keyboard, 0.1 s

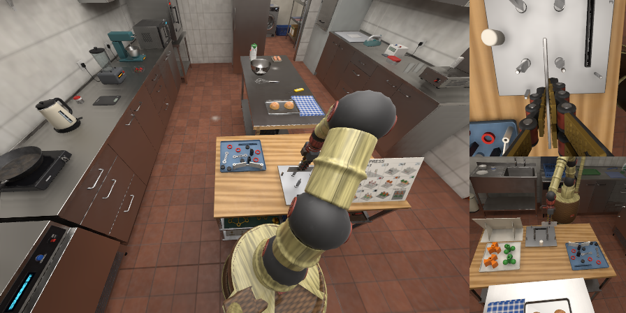R 398 770 535, -1 100 1, 2 1 -100, 3. Base. Camera 1792, 0 78 63, 100 0 0

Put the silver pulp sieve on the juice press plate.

> d15 s18 x3
